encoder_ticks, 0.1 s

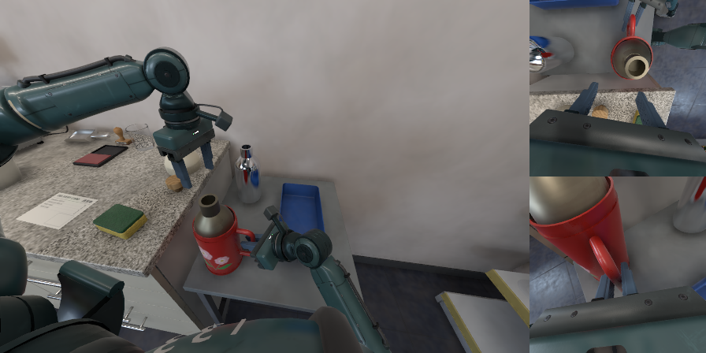R joints 14 -2 -44 107 35 -70 153, 365 159 100, 18 80 -58, 98 -22 0, 13. L joints 112 65 -91 117 106 -102 138, 380 278 306, 1 1 -100, -99 11 -1, 67. Torso joints 335. Base. Head 18 38. Camera 111 27 555, 75 24 -61, 31 -95 0
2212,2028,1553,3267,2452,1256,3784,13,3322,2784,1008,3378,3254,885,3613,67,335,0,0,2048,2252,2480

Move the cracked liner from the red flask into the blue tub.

2212,2027,1554,3265,2453,1254,3785,0,3338,2765,992,3440,3280,916,3692,67,334,0,0,2048,2252,2480
